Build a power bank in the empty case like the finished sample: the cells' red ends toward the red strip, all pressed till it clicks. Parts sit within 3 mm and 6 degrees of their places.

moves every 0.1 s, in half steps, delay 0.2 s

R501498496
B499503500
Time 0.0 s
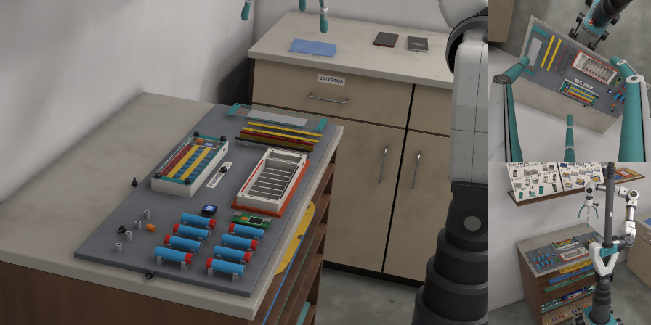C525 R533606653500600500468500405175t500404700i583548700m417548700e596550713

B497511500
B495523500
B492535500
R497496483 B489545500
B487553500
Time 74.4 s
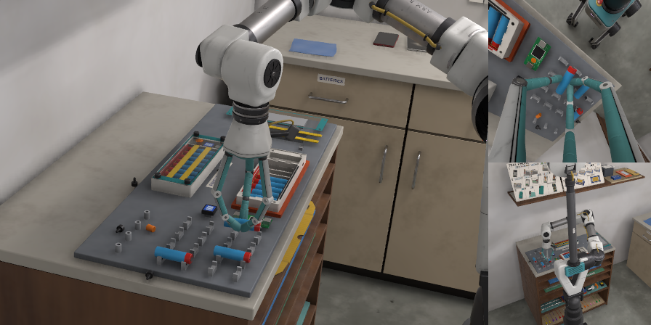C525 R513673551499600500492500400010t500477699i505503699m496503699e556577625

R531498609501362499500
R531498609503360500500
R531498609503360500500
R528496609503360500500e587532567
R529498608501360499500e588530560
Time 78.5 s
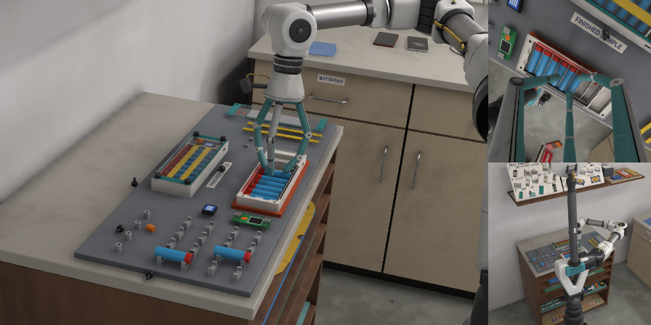C525 R529676615495599486528514595039t500472699i521512699m478512699e612600664

R501508496
Rm499500501
hold
Ri501500501
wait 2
R500490492500500500500m499500502
R497474483
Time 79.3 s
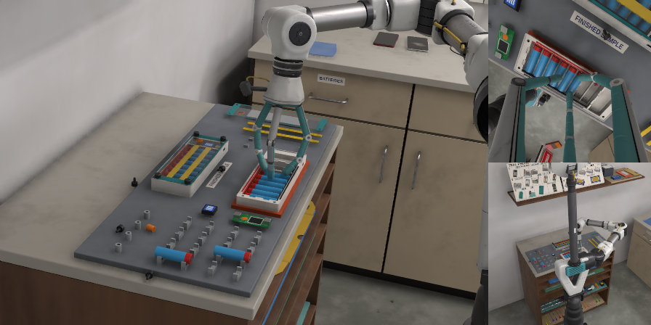C525 R529678615495599487528514595037t500475699i522513699m478513699e611600664

R490464452501500499500i501500501m498500501
R483462419504500499500m500500499e442474483
R475474382507500499500i499500500e406468469
R469486361507500499500i499500499m501500499e389464457
R466494349507500499500e371470441
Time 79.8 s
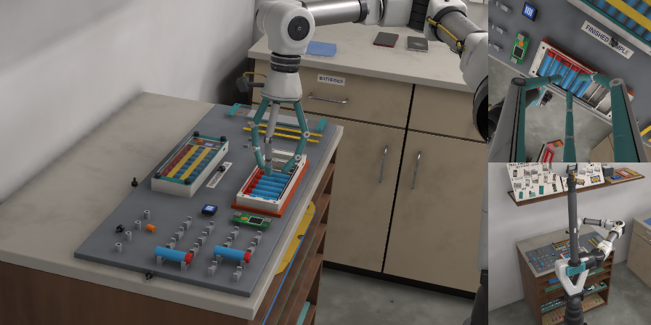C525 R527673606496599488528513595039t500475699i523513700m477513700e606598663

R465496348507500499500e368472430
R465500348507500499500e368478418
R463498349507500499500e374476407
R466496347507500499500e379478395
R467498348507500499500e386482385
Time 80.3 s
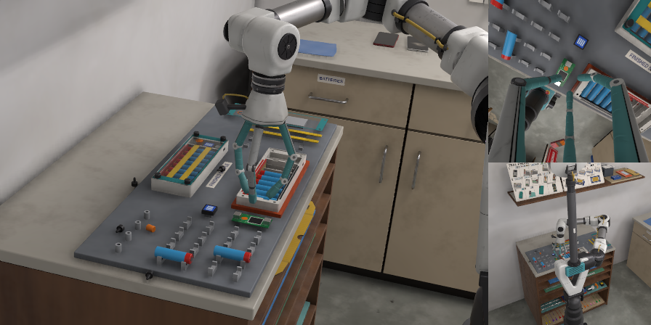C525 R518672574498600494528506596038t500475699i522513699m478513699e578590649

R469500358506500497500e402486387
R471506378504500499500e420496397
R480516413
R490524449501500501500
R496520479
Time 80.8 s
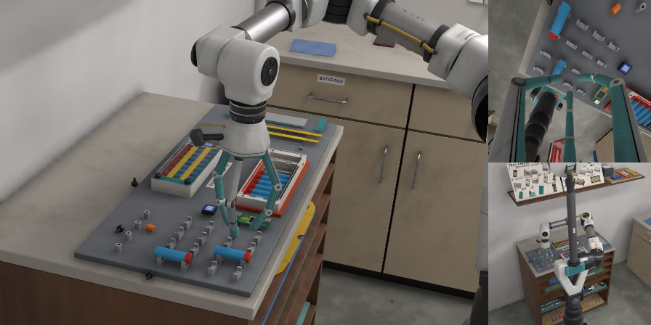C525 R511673544500600500528500596038t500475699i522513699m478513699e553585624

hold
R501502499
hold
hold
R503508497
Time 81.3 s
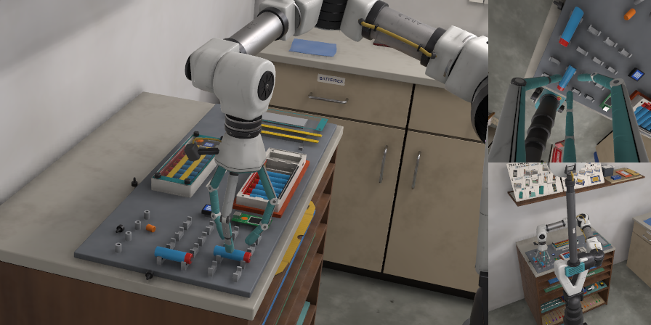C525 R510676540500600500528500596038t500475699i522513699m478513699e548587619

R503518497
R503526497
R500524497
R500516497
hold
